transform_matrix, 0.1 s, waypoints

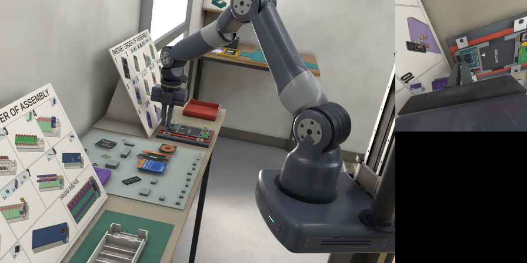R 379 -426 30, 0 0 -100, -94 35 -1, 7. Base. Camera 589 927 584, -21 -90 -39, -98 17 14
matrix: -0.348 -0.938 0.004 0.379 -0.938 0.348 -0.003 -0.426 0.002 -0.005 -1.000 0.030; gripper: 0.007
base: 0.000 0.000 0.000

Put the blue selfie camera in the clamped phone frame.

matrix: -0.337 -0.941 0.001 0.379 -0.941 0.337 -0.003 -0.426 0.003 -0.002 -1.000 0.029; gripper: 0.005
base: 0.000 -0.001 0.000
